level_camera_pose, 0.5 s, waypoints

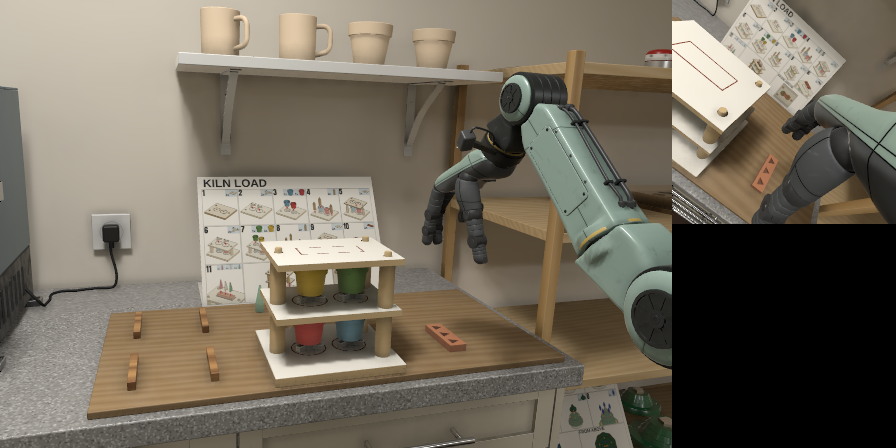R 202 208 876, 0 100 -1, -39 1 92, 114, tips 19 -10 148, 31 122 150, 8 124 150, -14 48 79. Base. Camera 426, 1 20 98, 100 -4 0
R551552469500600499461501592114t500500500i500500500m500500500r500500500 B500500500

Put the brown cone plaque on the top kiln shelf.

R554583489500600500470500595111i500499500m500497500r500500501
